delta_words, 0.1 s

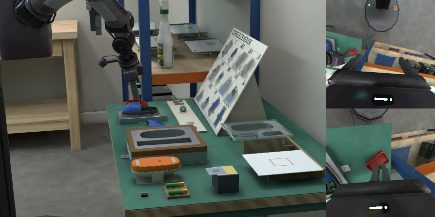R -114 483 1883, 13 94 32, -14 -31 94, 7. L -262 276 2060, 0 100 0, -28 0 96, 110. Base. Camera 535, -1 28 96, 100 3 0

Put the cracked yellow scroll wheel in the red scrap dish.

R right 1 down 4 close 1 L right 0 tipaway 0 B500500500
